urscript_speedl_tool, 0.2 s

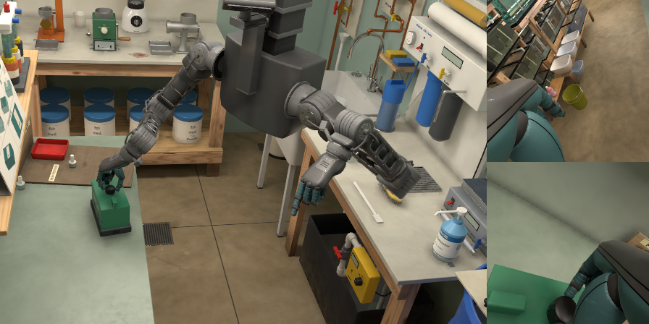R -323 1199 1607, 0 100 0, -100 0 -2, 19, tips 15 24 124, 15 71 125, 6 43 74, -10 40 66. L 266 839 1138, 0 100 0, 68 0 73, 72, tips 15 12 123, 16 -105 124, 6 -44 74, -10 -40 66. Base. Camera 1342, 6 54 84, 99 -12 0

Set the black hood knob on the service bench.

speedl(in_tool([0.000, 0.001, 0.002, 0.00, 0.00, -0.07]), a=5) # right
rq_move(212) # right
set_thumb([0.000, -0.007, 0.000]) # right
set_index([0.000, 0.013, 0.000]) # right
set_middle([0.000, 0.000, 0.000]) # right
set_ring([0.000, 0.000, 0.000]) # right
speedl(in_tool([0.000, 0.000, 0.000, 0.00, 0.00, 0.00]), a=5) # left
rq_move(64) # left
set_thumb([0.000, 0.000, 0.000]) # left
set_index([0.000, 0.000, 0.000]) # left
set_middle([0.000, 0.000, 0.000]) # left
set_ring([0.000, 0.000, 0.000]) # left
set_base([0.000, 0.000, 0.00])
